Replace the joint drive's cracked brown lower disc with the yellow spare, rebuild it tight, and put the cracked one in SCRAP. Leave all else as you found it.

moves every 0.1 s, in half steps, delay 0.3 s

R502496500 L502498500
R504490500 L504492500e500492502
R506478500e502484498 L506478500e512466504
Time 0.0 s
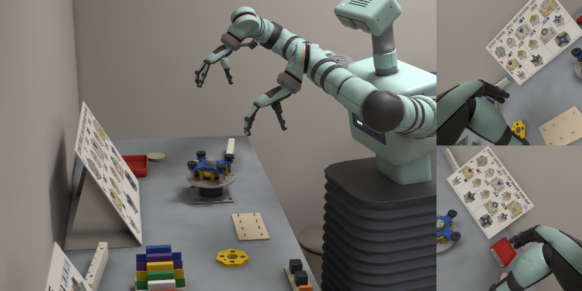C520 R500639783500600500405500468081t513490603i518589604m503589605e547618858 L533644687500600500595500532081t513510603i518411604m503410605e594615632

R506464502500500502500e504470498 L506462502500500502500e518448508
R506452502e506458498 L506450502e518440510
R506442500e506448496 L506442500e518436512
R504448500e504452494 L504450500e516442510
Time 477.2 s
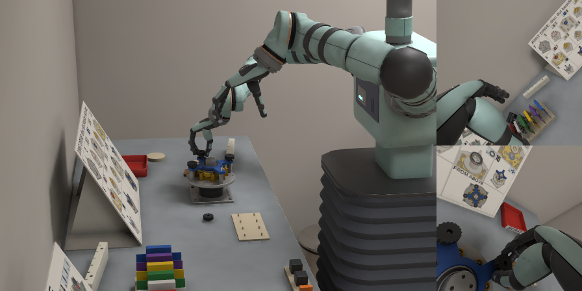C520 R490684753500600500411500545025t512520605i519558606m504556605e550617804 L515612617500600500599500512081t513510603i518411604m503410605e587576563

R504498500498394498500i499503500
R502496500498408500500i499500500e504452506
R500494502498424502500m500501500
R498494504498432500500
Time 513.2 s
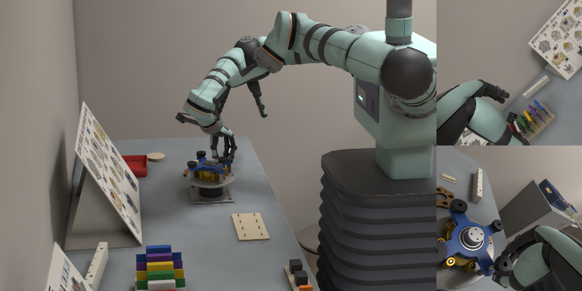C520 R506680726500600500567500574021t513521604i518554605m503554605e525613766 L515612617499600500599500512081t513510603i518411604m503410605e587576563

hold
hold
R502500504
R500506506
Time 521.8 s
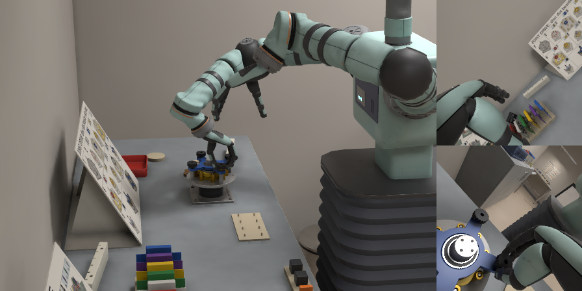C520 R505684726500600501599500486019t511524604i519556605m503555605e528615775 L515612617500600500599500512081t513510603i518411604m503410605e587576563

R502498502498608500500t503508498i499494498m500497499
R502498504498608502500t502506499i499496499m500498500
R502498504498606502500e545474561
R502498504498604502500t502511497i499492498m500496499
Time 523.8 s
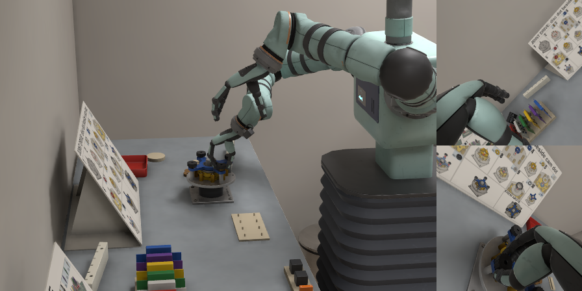C520 R505684726500600499406500533020t512523604i517557605m503555605e542629792 L515612617500600500599500512081t513510603i518411604m503410605e587576563

R500496500500494500500t500499500i499500500m500501500
R502496500500480500500i500501500
R502498502500464500500t500499500i500502500m500502500
R502498502500438500500t500499500i500502500m500502500e525468541
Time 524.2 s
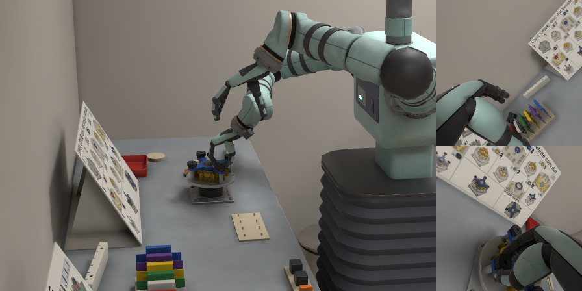C520 R505684726500600500405500531022t512521605i517557605m503555605e542629792 L515612617500600500599500512081t513510603i518411604m503410605e587576563

R502498502500412500500t500497500i500504500m500504500
R502496502498396500500t500496500m500505500
R504498502498392498500
R502496502498400498500
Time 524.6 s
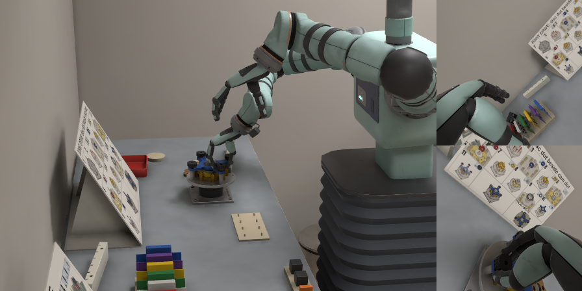C520 R505684726500600501400500496026t513520605i517560605m503558605e547623800 L515612617500600500599500512081t513510603i518411604m503410605e587576563

R500496502498414500500e488436498
R500496500498422500500
R498494502498426500500
R498494502498428500500e486502486
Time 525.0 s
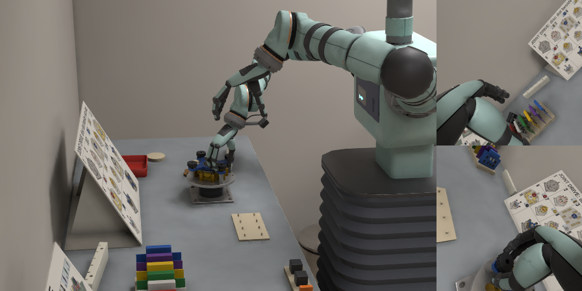C520 R505684727500600502437501423033t513516605i517562606m503562605e549610805 L515612617500600500599500512081t513510603i518411604m503410605e587576563

R500496500500424498500
R504496500500410498500
R502496498498398498500
R502498498498394498500
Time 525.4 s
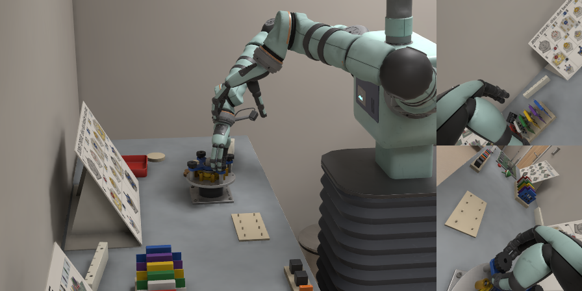C520 R505684727499600501481501402034t513516605i517563606m503562605e546608801 L515612617500600500599500512081t513510603i518411604m503410605e587576563

R502498498500392500500
R502496498502392500500e446508421
R502496498502392500500
R502498500504392500500
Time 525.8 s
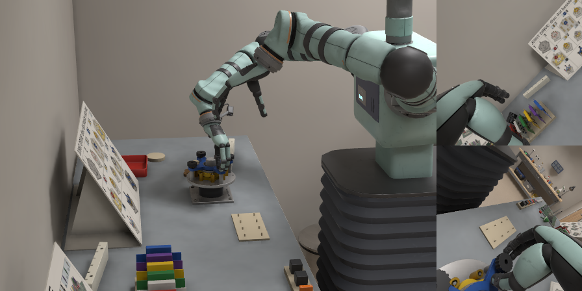C520 R505684727500600499554500416034t513516605i517563606m503562605e537616791 L515612617500600500599500512081t513510603i518411604m503410605e587576563

R502498500504392502500
R502496500502392502500
R502498502504392502500
R502498502504392502500
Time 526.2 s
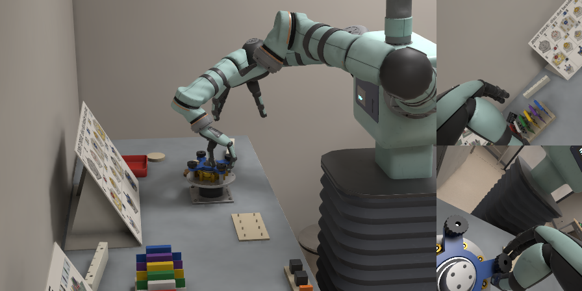C520 R505684726500600499600500492034t513516605i517563605m503562605e528617775 L515612617500600500599500512081t513510603i518411604m503410605e587576563

R500496502502392502500
R500498502502392502500e496496484
R502498502502400504500e496492490
R502496500502438502500
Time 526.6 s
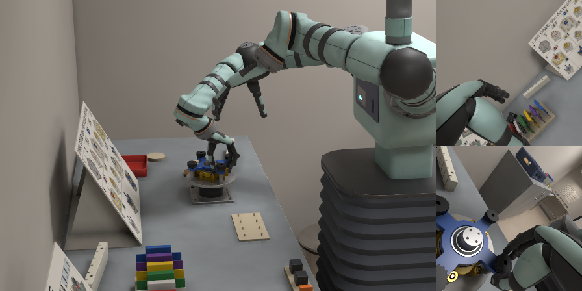C520 R505684726501600499580500559034t513516605i517563605m503562605e525617766 L515612617500600500599500512081t513510603i518411604m503410605e587576563

hold
hold
hold
hold
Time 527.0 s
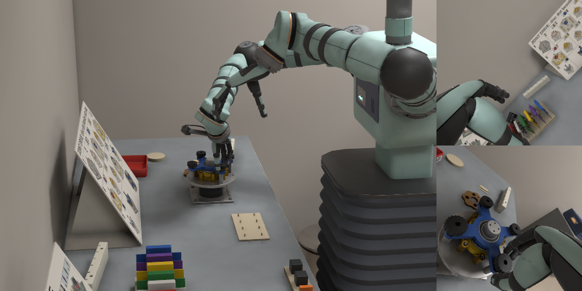C520 R505684726500600500534500594034t513516605i517563605m503562605e525616766 L515612617499600500599500512081t513510603i518411604m503410605e587576563

Rt500504500i500497500m500497500
Rt500506500i500494500m500495500
R502498502500504500500t500506500m500495500
R502498502500510500500t500505499i500496499m500498499
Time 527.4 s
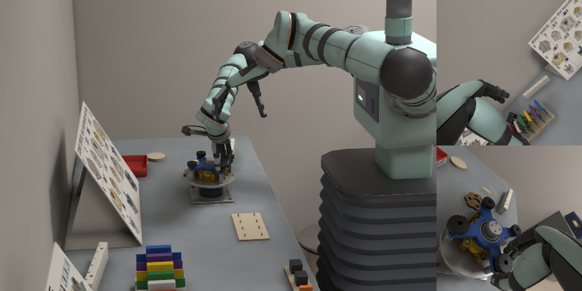C520 R505684726500600500535500594032t513517605i517562605m503561605e525616765 L515612617500600500599500512081t513510603i518411604m503410605e587576563

R502498502500524500500t502522493i500486496m500493498
R502498502500544502500t505537482i499475490m501488495
R502496502500572502500t507542475i499471486m501486494
R502496502500594500500t507539477i501472487
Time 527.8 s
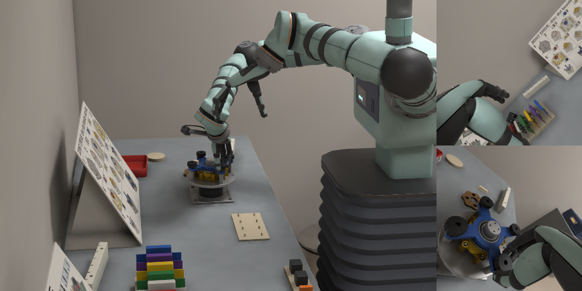C520 R505684726500600500547500588021t512523604i517557605m503556605e525615765 L515612617500600500599500512081t513510603i518411604m503410605e587576563

R502496504500604500500t504538480i503473488m501488495
R502496504498606500500t503533484i500476490m500490496
R502496504498606500500t503527488i499481493m500492497
R502496504498608500500t503520493i500486496m500495499
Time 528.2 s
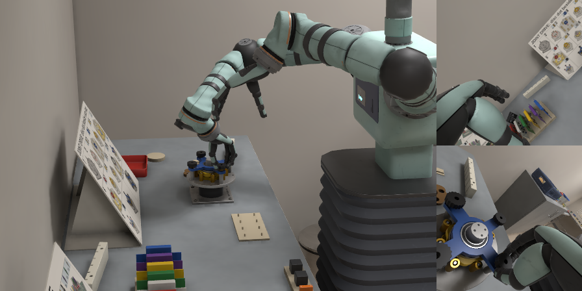C520 R505684726500600501589500545019t513524604i518557605m504555604e525613766 L515612616500600500599500512081t513510603i518411604m503410605e587576563

R502496504500608500500t502513497i501491498m500497500
R502496502500606500500t502510497i501492498m500498499
R502498502498606502500t502508498i500494499m500498499e540492575
R502498504498606502500t502506499i500495499m501499500
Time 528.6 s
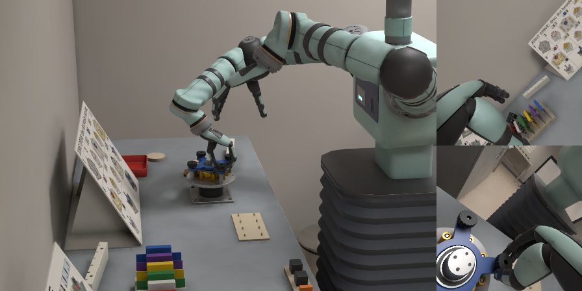C520 R505684726500600501594500465021t512523604i517557605m503556605e530614779 L515612617500600500599500512081t513510603i518411604m503410605e587576563

R504496504498606500500t502509498i499493498
R504498502498608500500t503515496i499489497m500496499
R502500502500608502500t503518494i499487496m500494497e537456545
R502498504500604502500
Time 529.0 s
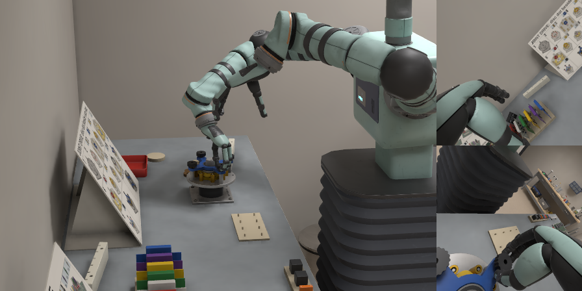C520 R505684726500600501539501408022t512523604i518557605m504556605e539611794 L515612617500600500599500512081t513510603i518411604m503410605e587576563

R504498502498586502500t503518494i499486496
R506498500498566500500t503520493i499483495m500495498
R506498498498558500500t503522492i499482494m501494498e516526516
R506498498500566500500i499483494e529566527
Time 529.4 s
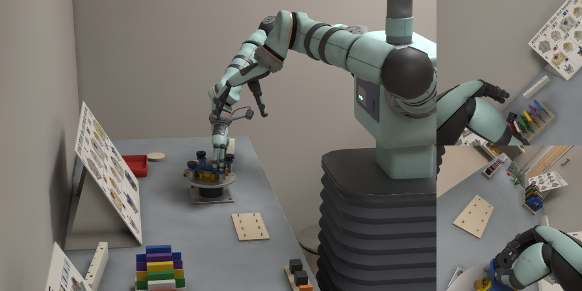C520 R505684727500600501465501406020t513524604i518558605m503555604e544601800 L515612617499600500599500512081t513510603i518411604m503410605e587576563

R506498500502588502500t506521492i498485495m501495498
R504498500500604504500t506519494i498487496
R502496498500608504500t506518495
R502498498502606502500t505518494
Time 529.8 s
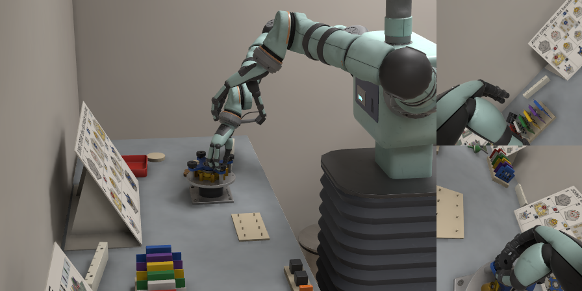C520 R505684727502600501422502438019t511524604i519557605m504555604e548610804 L515612617500600500599500512081t513510603i518411604m503410605e587576563

R502498498502606502500t504518494m500496499e454550435
R502496498502586504500t504516495i499488497
R500496498502542504500t503517495i499487496
R500496498502512502500
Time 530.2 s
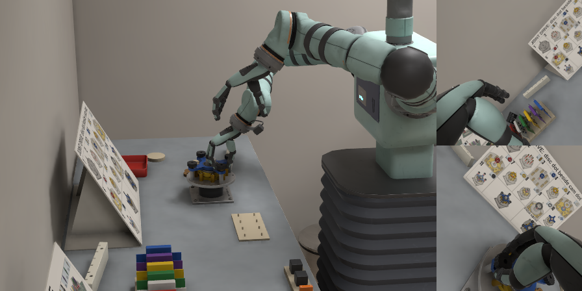C520 R505684727501600499401501515020t513524604i518557605m504555604e542622795 L515612617500600500599500512081t513510603i518411604m503410605e586576563

R500496500502502500500t504516495i499488497m500497499
hold
Rt504515496i499489497
R500496500502498500500t502508498i499494498m500499499
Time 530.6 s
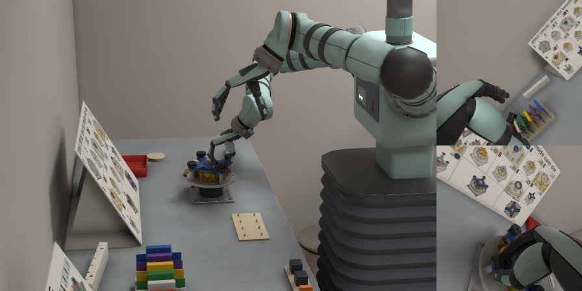C520 R505684726500600499406500534020t512523604i518557605m503555605e540625791 L515612617500600500599500512081t513510603i518411604m503410605e587576563

R500496500502494500500t500501500i500499500m501500500
R502496500500484500500t500499500i500501500m500501500
R502496500500468502500t500499500i500502500m500502500
R502498500500446500500t500499500i500502500m500502500
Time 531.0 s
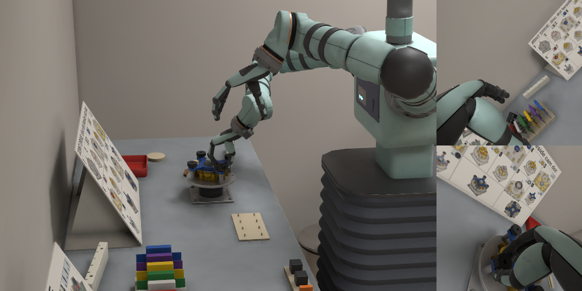C520 R505684726500600500405500532022t512522604i518557605m503555604e540624791 L515612617500600500599500512081t513510603i518411604m503410605e587576563

R502498502500418500500t500498500i500503500m500503500
R502498502500400500500t500495500i500504500m500504501
R504498502500392500500t500496500i500502500m500504501e527440539
R502496502498398500500t500498500m500503500
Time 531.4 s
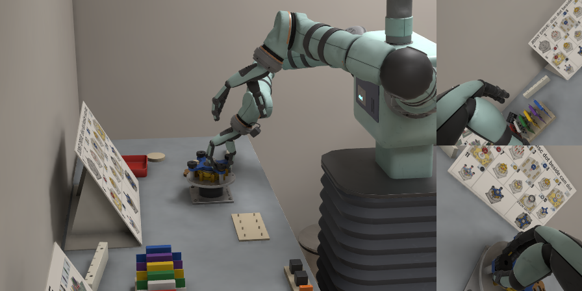C520 R505684726500600501400500492026t512520605i518560606m503558605e545621799 L515612617500600500599500512081t513510603i518411604m503410605e587576563

R500494502496412498500
R500496502498424498500e482438486
R500496502498430500500
R498494502500436500500e484482484
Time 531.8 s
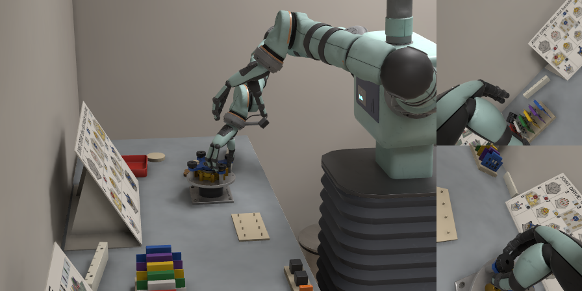C520 R506684726501600501438501422033t512516605i518562606m503562605e548608804 L515612617500600500599500512081t513510603i518411604m503410605e587576563

R498494500500438500500
R502496500498434498500
R502498500498418500500
R502498500500400500500
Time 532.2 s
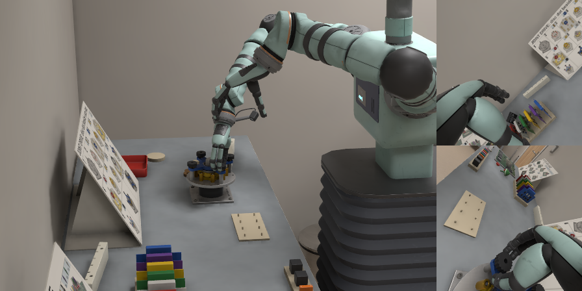C520 R505684727500600501476501403033t512516605i518562606m503562605e545604801 L515612617500600500599500512081t513510603i518411604m503410605e587576563

R502498498500394500500
R502496496500392498500
R502496498502392500500
R502498498502392500500e452504419
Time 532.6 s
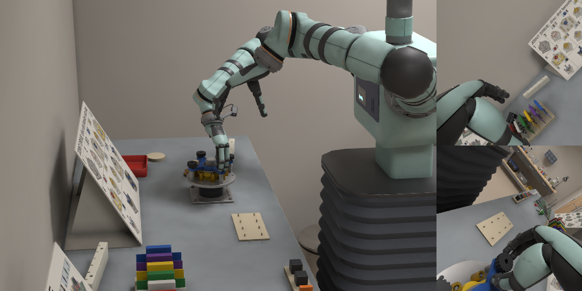C520 R505684727499600500545500411033t512516605i518562606m503562605e539613794 L515612617500600500599500512081t513510603i518411604m503410605e587576563

R502498500504392500500
R502496502504392502500
R502496502502392502500
R502498500502394502500
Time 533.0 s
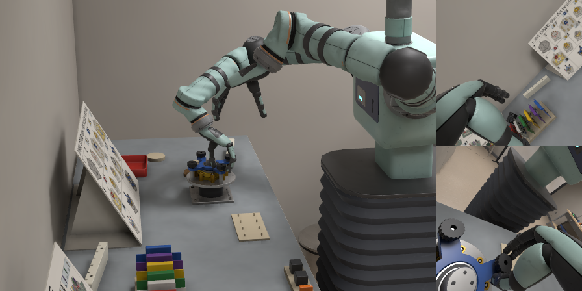C520 R505684726500600499598500482033t512516605i518562606m503562605e529615778 L515612617500600500599500512081t513510603i518411604m503410605e587576563

R502498500504394502500e483488448
R502498502504392502500
R502498502502392502500
R500496502502400504500
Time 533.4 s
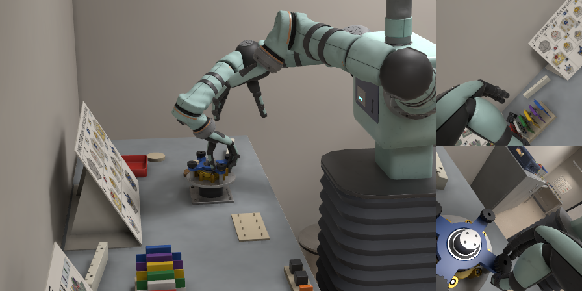C520 R505684726501600499586500551033t512516605i518562606m503562605e525614767 L515612617500600500599500512081t513510603i518411604m503410605e587576563

R500496502502438504500
R502498502502478502500
hold
hold
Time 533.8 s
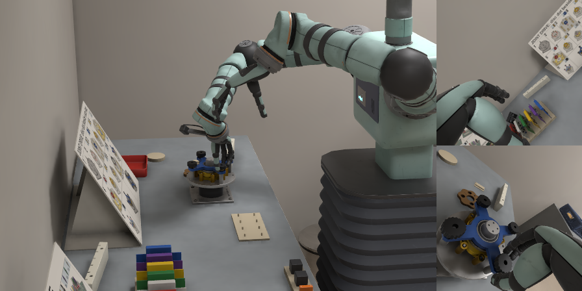C520 R505684726500600500536500593033t512516605i518562606m503562605e525615766 L515612617500600500599500512081t513510603i518411604m503410605e587576563

R500498500500502500500
hold
R502496502t500506500i500494500m500496500
hold
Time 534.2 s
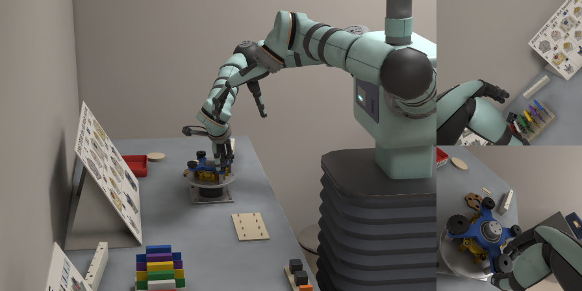C520 R505684726500600500534500594033t512516605i518562606m503562605e525615765 L515612617500600500599500512081t513510603i518411604m503410605e587576563

R502498502500504500500t500506500i500495500m500496501
R502498502500506500500t500501499i500498499m500501500
R502498502500516500500t502519494i499487496m501495498
R502498502500532500500t504534485i499477491m501490496
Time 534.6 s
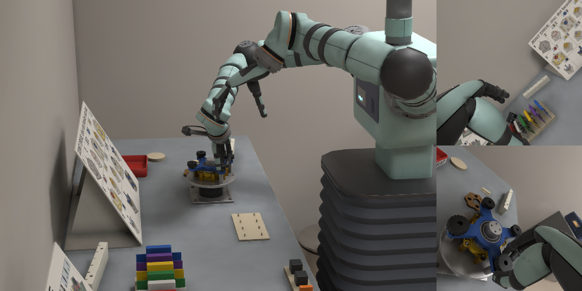C520 R505684726500600501536499593024t512521605i518558606m503558605e525615765 L515612617500600500599500512081t513510603i518411604m503410605e587576563

R502496502498556500500t507543475i499470486m501486494
R504496502498584502500
R504496502500602502500t507540478i498472487m500487495
R504496502500606500500t506535482i498475489m500489496
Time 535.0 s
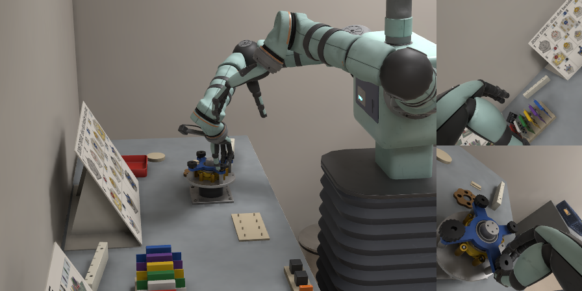C520 R505684726500600500558500581019t512524604i518555605m504556604e524614765 L515612617500600500599500512081t513510603i518411604m503410605e587576563

R504496502498606500500t505529487i498479492m500491497
R504496500498606500500t505523492i497485495m500494499
R502496500498606500500t505516495i497489497m500497499
R502496500500606500500t503512497i499491498m500499500
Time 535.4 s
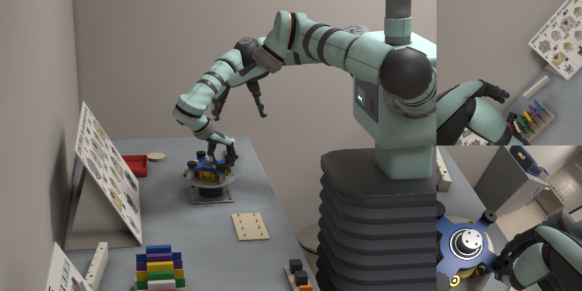C520 R505684726500600501599500515019t511524604i520555605m504556604e526613770 L515612617500600500599500512081t513510603i518411604m503410605e587576563

R502498502500606500500t501509498i500493498e536496569
R502498502498606502500t501506499i500494499m501500500
R502498502498606502500
R502498502498604502500t501510498i499492498m500499500e546478563
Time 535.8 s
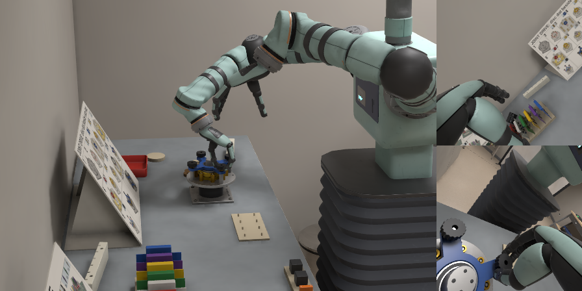C520 R505684726500600501579500438021t513523604i518557606m503556605e533613785 L515612617499600500599500512081t513510603i518411604m503410605e587576563

R502498502498602502500t502513497i499490497m500497499
R500500502500600502500
R500500502500592502500t501511497i499491497m500498499e510440512
R502498502498574502500t501510497
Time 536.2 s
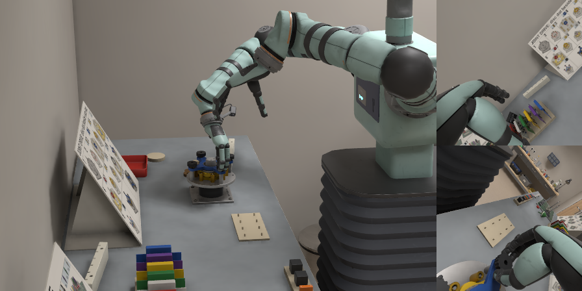C520 R505684727500600501510501401021t513523605i518557606m503557605e543608798 L515612617499600500599500512081t513510603i518411604m503410605e587576563

R504498500498558500500t500511497i499489497
R504498500500554500500t501515495i498487496m500496499e521536522
R504498500500566500500t502521493i498484495m500495498e529572527
R502498502500588500500t504521493i499485495
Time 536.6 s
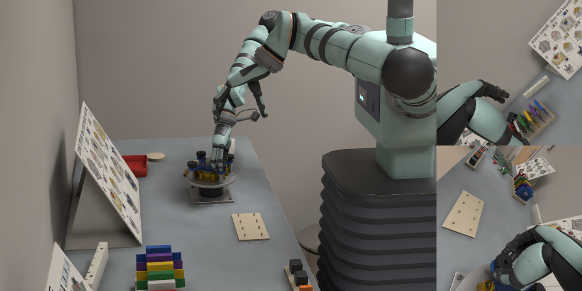C520 R505684726500600501453501412021t513523604i519556605m503556605e544599800 L515612617500600500599500512081t513510603i518411604m503410605e586576563

R500498502500604502500
R500498502502610504500t503519493
R500498502502608502500
R500498502502608502500
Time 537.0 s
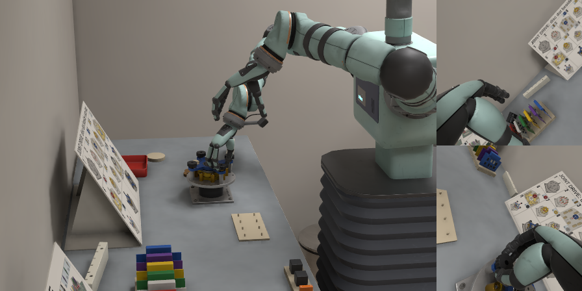C520 R505684726501600500410501456020t513524604i519556605m503556604e548613803 L515612617500600500599500512081t513510603i518411604m503410605e587576563

R500496502502582502500
R502496500502538502500
Rt503519494i498487496
R502496504
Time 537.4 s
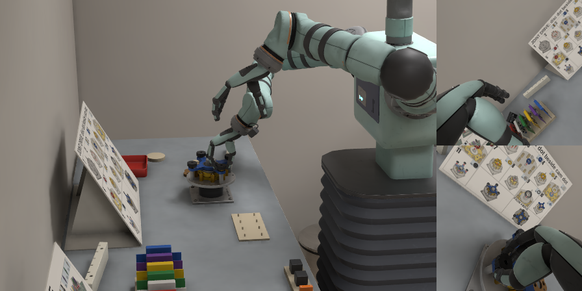C520 R505684726500600499404500529020t512523604i519555605m503555604e541624792 L515612616500600500599500512081t513510603i518411604m503410605e586576563

R502496504502500500500
Rm501497499
Rt502518494
R502496502502498500500t501509498i499493498m500498500
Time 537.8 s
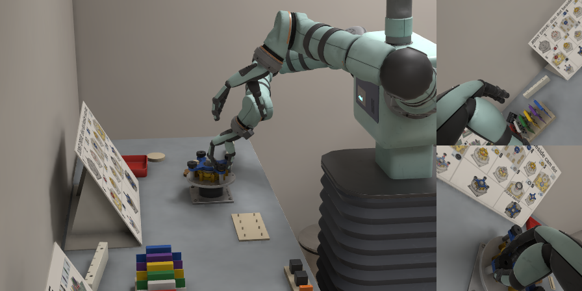C520 R505684726499600500406500534020t513523604i518556605m503555604e540625791 L515612617500600500599500512081t513510603i518411604m503410605e587576563

R502496502500494500500t501500500i501500500m499500500
R502498502500484500500t500499500i500501500m500501500
R502498502500468500500t500499500i500502500m500502500e510482520
R502498502500444498500t500499500i500502500m500503500
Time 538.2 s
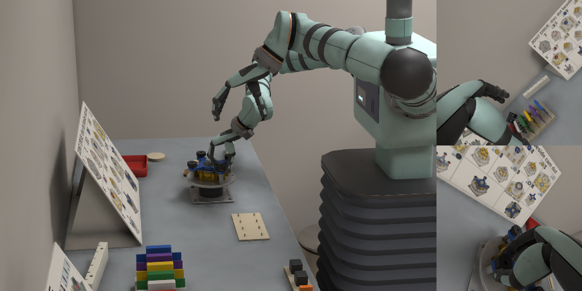C520 R505684726500600500405500530023t513521604i519557606m503556605e540625791 L515612617500600500599500512081t513510603i518411604m503410605e587576563

R502498502500416498500t499498500i500503500m500503500
R502496502500398500500t499496500i500504500m500504500
R504498502498390500500i499503500
R502498502498400500500
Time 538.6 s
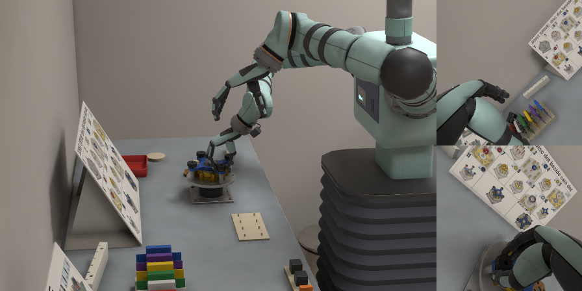C520 R505684726501600501400501491027t513520605i519559606m503559605e545619799 L515612617500600500599500512081t513510603i518411604m503410605e587576563

R500494502498416500500t500499500m501501501e492436498
R502494500498426498500
R500496500498432498500
R496496502498438500500e484480484
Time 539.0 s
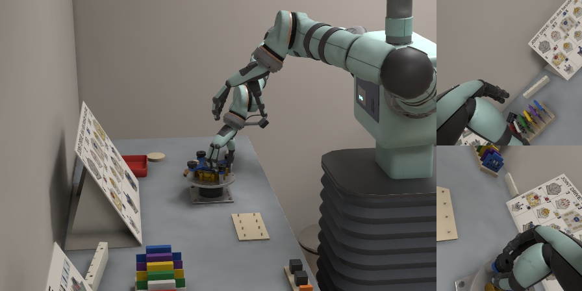C520 R505685727500600502433501426033t513516605i518562606m503562605e548608804 L515612617500600500599500512081t513510603i518411604m503410605e587576563

R498496502500440500500
R502496500500436500500
R502496498498420500500
R502496498498404498500
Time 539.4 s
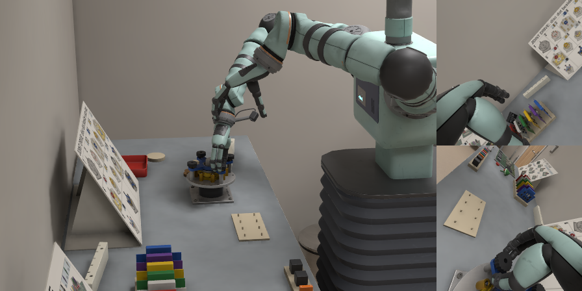C520 R505684727500600501476501403033t513516605i518562606m504562606e545603801 L515612617500600500599500512081t513510603i518411604m503410605e587576563

R502496498500394498500
R502498498500392500500
R502498498500392500500
R502498498502392500500e452506417
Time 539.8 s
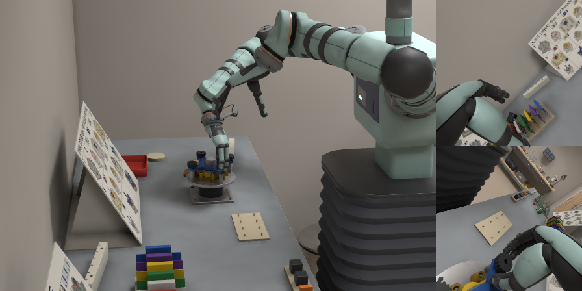C520 R505684727500600500543500410033t513516605i518562606m504562606e539612794 L515612617499600500599500512081t513510603i518411604m503410605e587576563

R502496498504394500500
R502496500504394502500
R502498502504392502500
R502498502504392502500
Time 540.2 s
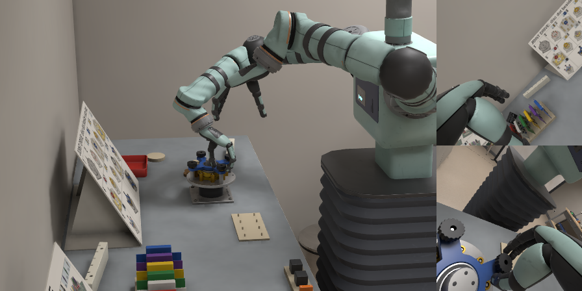C520 R505684726501600499595499470033t513516605i518562606m504562606e529615778 L515612617500600500599500512081t513510603i518411604m503410605e587576563

R502498500502392502500e483490450
R502498500502392502500
R502498502502392502500
R500496502502398504500
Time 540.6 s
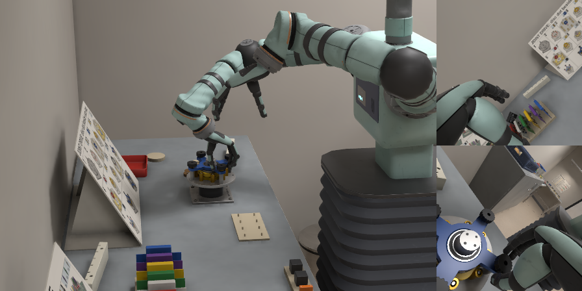C520 R505684726501600499587500549033t513516605i518562606m504562606e525614767 L515612617500600500599500512081t513510603i518411604m503410605e587576563

R502496502502434504500
hold
hold
R500498500500500500500
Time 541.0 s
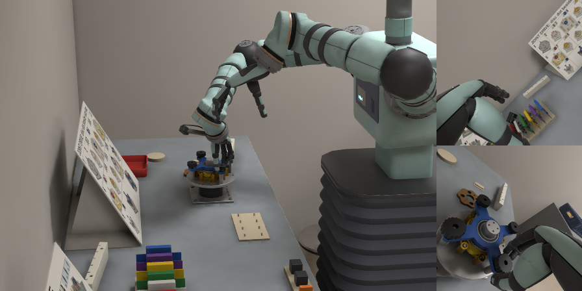C520 R505684726500600500534500594033t513516605i518562606m504562606e525615766 L515612617500600500599500512081t513510603i518411604m503410605e587576563

hold
hold
Rt500503500i500497500m500497500
R502498502500502500500t500505500i500494500m500494500
